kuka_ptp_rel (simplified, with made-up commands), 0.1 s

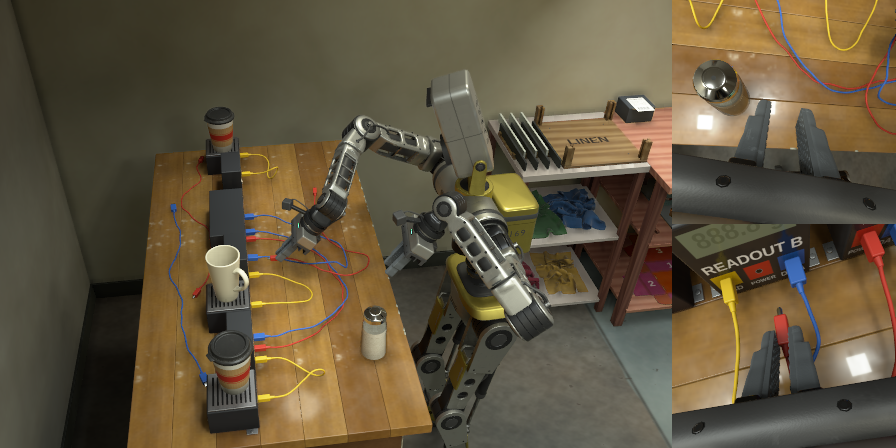R joints 118 -2 -112 74 -97 71 84, 577 42 1157, 64 -8 -76, -12 -99 1, 10. L joints 151 77 -98 122 -71 98 39, 345 298 1302, 57 -10 -82, -17 -99 0, 24. Torso joints 474. Base. Camera 697 1521 2411, -14 -78 -61, -98 18 0

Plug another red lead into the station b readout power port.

R: PTP_REL {A1 -1.27, A2 -0.56, A3 -0.10, A4 -2.34, A5 -0.06, A6 -1.06, A7 -2.34}
R: GRIP(0.0)
